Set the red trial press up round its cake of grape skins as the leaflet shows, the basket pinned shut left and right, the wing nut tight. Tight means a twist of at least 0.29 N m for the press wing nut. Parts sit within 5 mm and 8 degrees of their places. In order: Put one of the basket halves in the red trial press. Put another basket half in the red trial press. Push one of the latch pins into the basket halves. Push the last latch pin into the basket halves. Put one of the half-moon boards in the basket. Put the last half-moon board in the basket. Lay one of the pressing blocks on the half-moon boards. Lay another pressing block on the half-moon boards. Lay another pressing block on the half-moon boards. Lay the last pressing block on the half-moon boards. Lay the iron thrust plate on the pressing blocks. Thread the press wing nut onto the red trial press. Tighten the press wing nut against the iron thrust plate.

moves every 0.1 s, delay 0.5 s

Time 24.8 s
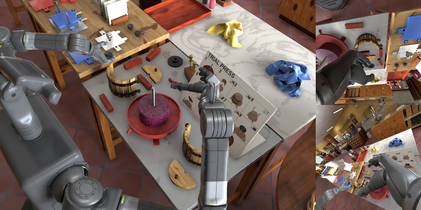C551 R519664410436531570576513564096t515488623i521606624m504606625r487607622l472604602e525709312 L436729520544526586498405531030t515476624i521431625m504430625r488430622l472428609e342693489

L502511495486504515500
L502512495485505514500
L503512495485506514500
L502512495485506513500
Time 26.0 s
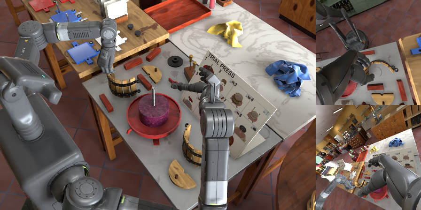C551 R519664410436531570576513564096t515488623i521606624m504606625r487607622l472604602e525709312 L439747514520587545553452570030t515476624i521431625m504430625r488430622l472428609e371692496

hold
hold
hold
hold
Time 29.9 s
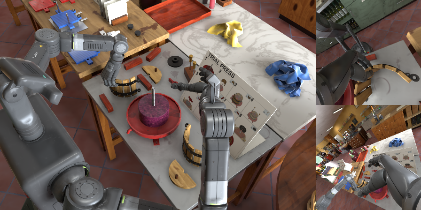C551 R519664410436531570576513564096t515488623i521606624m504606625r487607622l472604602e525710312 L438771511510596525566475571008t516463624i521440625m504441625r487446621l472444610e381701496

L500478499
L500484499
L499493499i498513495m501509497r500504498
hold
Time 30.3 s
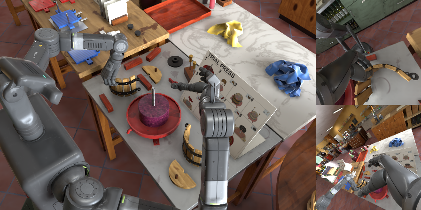C551 R519664410436531570576513564096t515488623i521606624m504606625r487607622l472604602e525710312 L438769511510596525566475571008t516463624i521440626m504441625r487446621l472444610e381700496

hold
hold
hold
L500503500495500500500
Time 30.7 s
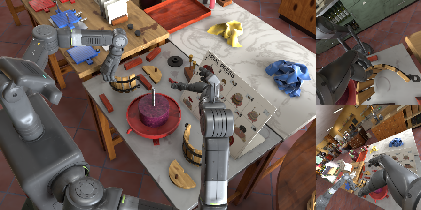C551 R519664410436531570576513564096t515488623i521606624m504606625r487607622l472604602e525710312 L438762511510596525566475571004t516461623i522443625m504441625r488445622l472444610e380697497

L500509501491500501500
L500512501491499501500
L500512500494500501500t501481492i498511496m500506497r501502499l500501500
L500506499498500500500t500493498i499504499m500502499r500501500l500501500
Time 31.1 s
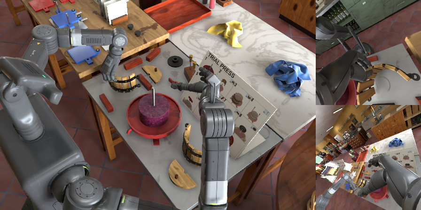C551 R519664410436531570576513564096t515488623i521606624m504606625r487607622l472604602e525710312 L438762511510596525566475571005t516462623i522443625m504441626r487446621l472444610e380697497

Lt500501500i501500500m500499500r500499500l500499500
Li501499500m500498501r500498500l500498500
L499499499t500501499i501498499m500497500r500497500l500497500
Lt500501499i500498499m500497500r500497500l500496500
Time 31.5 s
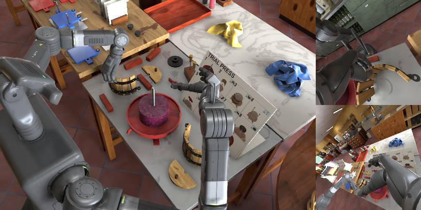C551 R519664410436531570576513564096t515488623i521606624m504606625r487607622l472604602e525710312 L438765511509598516566482573005t516462624i522443625m504441626r487447621l472444610e383699496

Lt500505500i500494500m500494500r500493500l500494500
Lt500511500i499490501m500491500r500489500l500490500
Li499493501m500493500r500488501
Lt499505501l501492500
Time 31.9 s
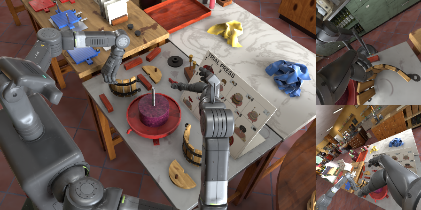C551 R519664410436531570576513564096t515488623i521606624m504606625r487607622l472604602e525710312 L438767511509599514566484574009t516465624i522441625m504441626r487446621l472444610e384700496

Li500499500
Li500499500r500499500
hold
hold
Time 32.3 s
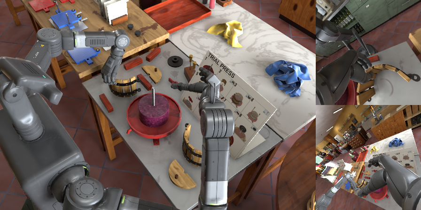C551 R519664410436531570576513564096t515488623i521606624m504606625r487607622l472604602e525710312 L438767511509599514566484574021t516470624i522435625m504434626r487438621l472437610e384700496

hold
hold
L500501498504498499500
L500503498508496499500
L500506498509496499500
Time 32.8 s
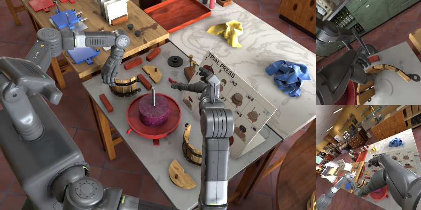C551 R519664410436531570576513564096t515488623i521606624m504606625r487607622l472604602e525710312 L438767511509599514566484574030t515476625i521431625m504430626r487430622l473429610e384700496

L500506498507497499500t500496500i500503500m500503500r500503500l500502500
L500505498t500493500i500505500m500506500r500505500l500504500
L500503499i500505500r500506500l500505500
Lt500494500i500506500m500506500r500506500l500505500
Lt500495500i500505500m500506500r500506500l500505500
Lt500495500i500506500m500506500r500506500l500506500
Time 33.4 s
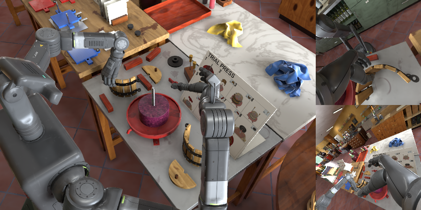C551 R519664410436531570576513564096t515488623i521606624m504606625r487607622l472604602e525710312 L439769511509597522563477575030t515476625i521431625m504430626r487430622l473429610e382700496

Lt500494499i500500499m500500499r500506500l500506500
Lt500498499i500502499m500502499r500506500l500507500
Lt501488496i499507498m500505498
Lt502478491i499513496m501508497r500504498
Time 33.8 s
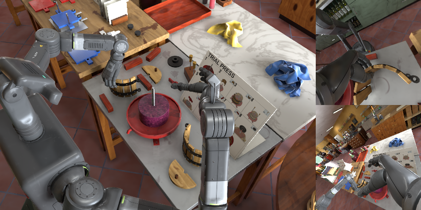C551 R519664410436531570576513564096t515488623i521606624m504606625r487607622l472604602e525710312 L439771511509596525561475575017t515468625i521437626m504437626r487437622l473434610e382701496

Lt503472487i499516494m501509496r501505498
hold
Lt503473488
hold
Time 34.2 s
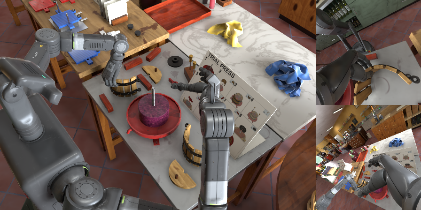C551 R519664410436531570576513564096t515488623i521606624m504606625r487607622l472604602e525710312 L439771511510596525561475575011t515465625i521439625m504439625r487444622l472442610e382701496

Lm500508497
hold
hold
L499497499
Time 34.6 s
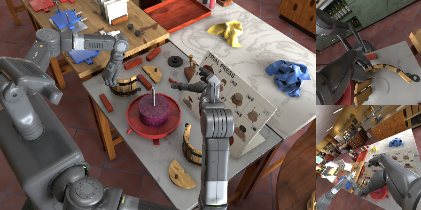C551 R519664410436531570576513564096t515488623i521606624m504606625r487607622l472604602e525710312 L439771511509596525562475575007t515463624i522441625m504441625r488446622l472444610e382701496

L499496499
L499494499
L500491499
L500487499
L499483499
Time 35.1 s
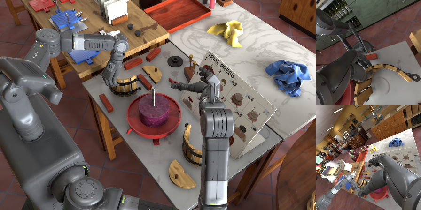C551 R519664410436531570576513564096t515488623i521606624m504606625r487607622l472604602e525710312 L439771511509596525562475575007t516464624i522441625m504441625r488446622l472444610e382701496

L499479499
L499478499
L500484499501500500500
L500492499
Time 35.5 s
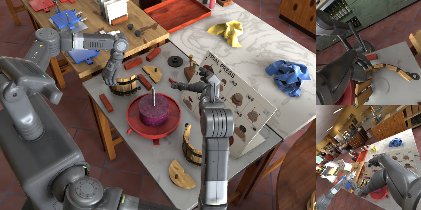C551 R519664410436531570576513564096t515488623i521606624m504606625r487607622l472604602e525710312 L439769511509596525562475575007t516464624i522441625m504441625r488447622l472444610e381700496

hold
hold
hold
L500484496501497499500e500492501
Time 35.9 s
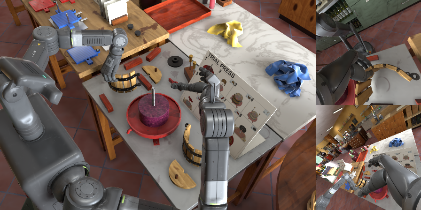C551 R519664410436531570576513564096t515488623i521606624m504606625r487607622l472604602e525710312 L439762511509596525562475575007t516464624i522441625m504441625r488447622l472444610e380698497

L502468493501493499500e500486501
L505453490501489499500e501483501
L508448487500486500500e504484500
L510445485500482500500e507482500
L513443484500480500500e508478499
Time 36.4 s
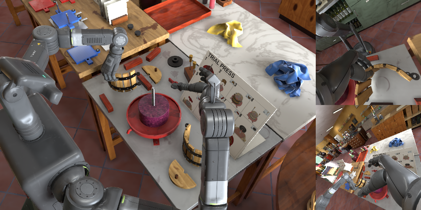C551 R519664410436531570576513564096t515488623i521606624m504606625r487607622l472604602e525710312 L439762511509596525562475575007t516464624i522441625m504441625r488447622l472444610e380697497

L514446485501479500500e509472497
L515450485501480500500e512474497
L516455485500479500500t501473488e510478496
L517458485500479499500
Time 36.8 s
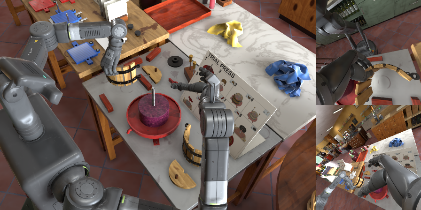C551 R519665410436531570576513564096t515488623i521606624m504606625r487607622l472604602e525710312 L440747508506596526551474582007t516464624i522441625m504441625r488447622l472444610e380692497

L518462486500479499500
L518464487501480500500
L519467488501479500500
L519470487500479500500
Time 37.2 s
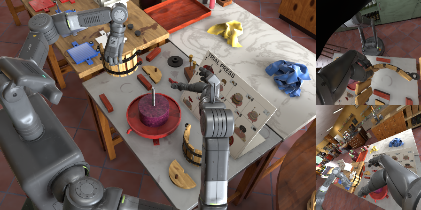C551 R519665410436531570576513564096t515488623i521606624m504606625r487607622l472604602e525710312 L446727502498596527527474593007t516464624i522441625m504442625r488447621l472444610e383683496

L519473488500479500500e512485494
L520475489500479500500e512484493
L520478490501479500500
L520480490501480499500
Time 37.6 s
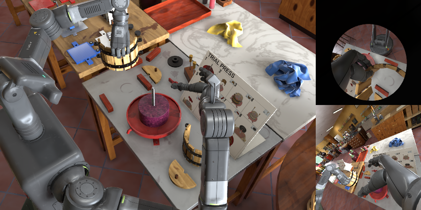C551 R519664410436531570576513564096t515488623i521606624m504606625r487607622l472604602e525709312 L452712497491596525500475597007t516464624i522441625m504441625r488447622l472444610e388676494

L520483490501480500500
L521485491500479500500
L521487491500479500500
L521489492500479499500
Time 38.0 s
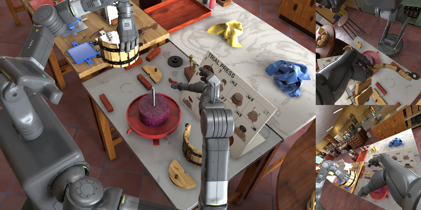C551 R519664410436531570576513564096t515488623i521606624m504606625r487607622l472604602e525709312 L460702493484596521473475593007t516464624i522441625m504442625r488447622l472444610e393671492

L521492493501480499500
L521494493501479500500
L521497493500480500500
L521498494500479500500
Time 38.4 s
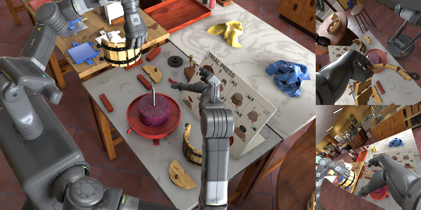C551 R519664410436531570576513564096t515488623i521606624m504606625r487607622l472604602e525709312 L468696489479596516449475582007t516464624i522441625m504441625r488447622l472444610e398667490

L520501495500480500500
L520503496501479500500
L520506496500479500500
L521508497500479499500
